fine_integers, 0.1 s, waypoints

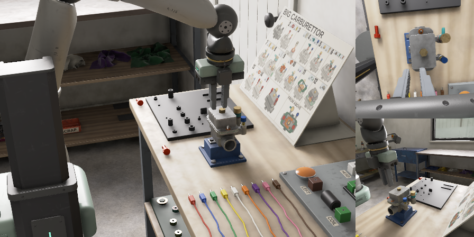R 3 -454 1023, 12 -1 -99, 0 -100 1, 17. Camera -1285 -23 1649, 87 -22 -44, -26 -97 -3
306,-45416,102327,31257,27,1943,1746

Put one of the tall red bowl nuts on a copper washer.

4268,-39750,99635,30934,-92,5226,3229
